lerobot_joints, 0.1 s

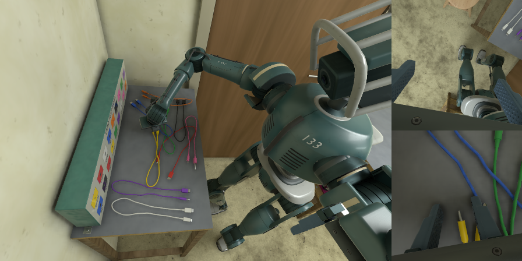R joints 79 56 -101 99 59 -91 134, 455 -389 16, 4 -48 -88, -100 -8 0, 40. L joints 158 52 -118 98 -47 112 -135, 340 280 445, 0 0 -100, 0 -100 0, 110. Torso joints 415. Base. Camera 560 215 740, -33 -56 -76, -93 34 15
{"right_j1.pos": 78.8, "right_j2.pos": 56.3, "right_j3.pos": -101.0, "right_j4.pos": 99.2, "right_j5.pos": 58.5, "right_j6.pos": -90.7, "right_j7.pos": 134.4, "right_grip.pos": 36, "left_j1.pos": 157.5, "left_j2.pos": 51.9, "left_j3.pos": -117.5, "left_j4.pos": 98.3, "left_j5.pos": -46.9, "left_j6.pos": 112.3, "left_j7.pos": -134.8, "left_grip.pos": 100, "t1.pos": 414.6, "forward.pos": 0.0, "left.pos": 0.0, "turn_left.pos": 0.0}

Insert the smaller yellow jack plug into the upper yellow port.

{"right_j1.pos": 78.6, "right_j2.pos": 56.3, "right_j3.pos": -101.2, "right_j4.pos": 99.3, "right_j5.pos": 58.5, "right_j6.pos": -90.5, "right_j7.pos": 134.6, "right_grip.pos": 14, "left_j1.pos": 157.4, "left_j2.pos": 51.8, "left_j3.pos": -117.6, "left_j4.pos": 98.1, "left_j5.pos": -46.9, "left_j6.pos": 112.3, "left_j7.pos": -134.9, "left_grip.pos": 100, "t1.pos": 414.5, "forward.pos": -0.2, "left.pos": 0.1, "turn_left.pos": 0.0}
